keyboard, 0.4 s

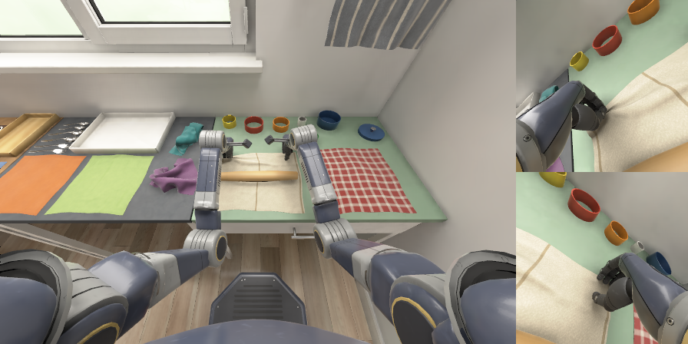R 123 560 522, 0 100 2, 0 -2 100, 25, tips 15 27 124, 21 66 125, 4 67 125, -12 67 121, -27 69 109. L -121 564 509, 0 100 2, 0 2 -100, 0, tips 15 -53 119, 17 -58 125, 4 -52 123, -12 -51 122, -27 -53 109. Base. Head 0 53. Camera 1379, 0 80 60, 100 0 0

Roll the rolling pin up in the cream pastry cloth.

R> d1 s6 z16 thumb 0 -5 0 index 0 5 0 middle 0 6 0 ring 0 6 0 little 0 5 0
